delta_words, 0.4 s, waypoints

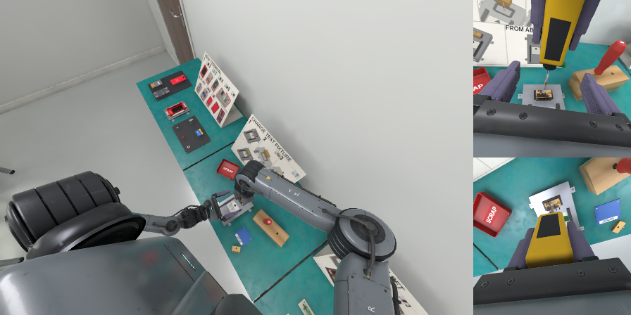R 34 759 121, 0 100 0, 38 0 -92, 46. L -23 790 94, 88 31 36, 38 0 -92, 94. Base. Camera 970, 0 92 38, 100 0 0

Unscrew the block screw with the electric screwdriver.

R right 1 up 13 tipaway 0 close 10 L right 0 B500500500
